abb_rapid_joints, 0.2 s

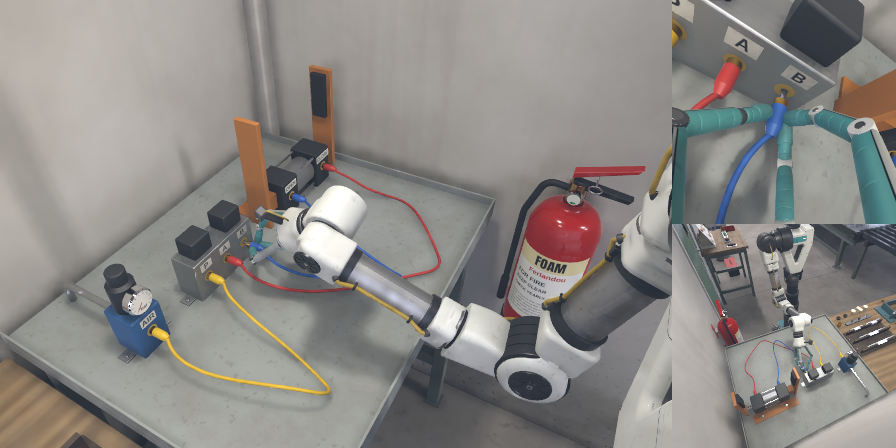R joints 14 -3 -6 98 -16 -64 98, 700 -250 53, 75 -14 -65, -8 -99 12, 5, tips 0 -18 196, 3 3 199, -3 3 200. Torso joints 448. Base. Camera 162 332 763, 39 -65 -65, -87 -50 -2
MoveAbsJ [13.6,-3.3,-5.6,97.7,-15.8,-63.6,98.0], vmax, fine, tool0;
g_MoveTo 5.0;
Set_thumb [0.0,-18.4,196.1];
Set_index [2.7,2.7,199.0];
Set_middle [-3.4,2.9,199.6];
Set_torso [447.7];
Set_base [0.0,0.0,0.0];

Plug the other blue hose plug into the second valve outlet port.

MoveAbsJ [14.6,-3.2,-5.0,96.5,-14.3,-63.1,98.1], vmax, fine, tool0;
g_MoveTo 73.0;
Set_thumb [0.0,18.0,180.1];
Set_index [-47.8,-27.1,160.1];
Set_middle [48.6,-27.6,159.5];
